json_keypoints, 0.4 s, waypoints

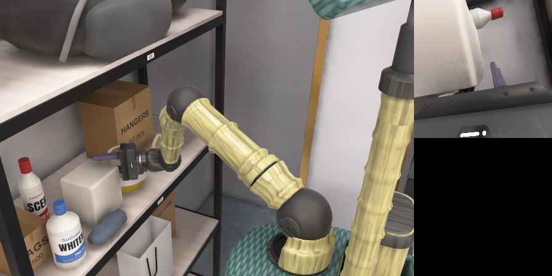R 723 -129 1210, 86 51 -1, 1 0 100, 33. Camera -38 691 1887, 37 -79 -48, -91 -42 0
{"arm": {"points": [619.6, -190.8, 1211.6, 722.4, -129.4, 1183.8, 723.1, -129.5, 1236.6]}}

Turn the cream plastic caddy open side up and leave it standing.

{"arm": {"points": [620.8, -189.8, 1210.8, 724.0, -128.7, 1199.2, 724.3, -128.8, 1219.2]}}
